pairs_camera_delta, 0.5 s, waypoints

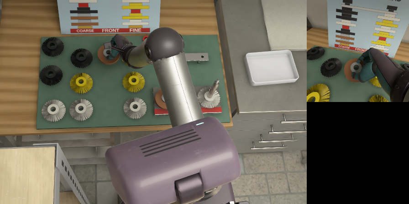R -177 -203 1522, -57 28 78, 9 -91 39, 22, tips 15 20 124, 14 70 125, 7 44 66, -10 40 59, -21 39 53. Base. Camera 1411, 8 -39 -92

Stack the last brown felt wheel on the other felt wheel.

position x=+73 y=+11 z=-107 rotation rx=-0.5 ry=+1.9 rz=+4.5 grip=-14 thumb thumb_x=+2 thumb_y=+14 thumb_z=-2 index index_x=+2 index_y=-13 index_z=-3 middle middle_x=+0 middle_y=+1 middle_z=-2 ring ring_x=-1 ring_y=+1 ring_z=-2 little little_x=+0 little_y=+2 little_z=-2 | base forward=+0 left=+0 turn_left=+0.0
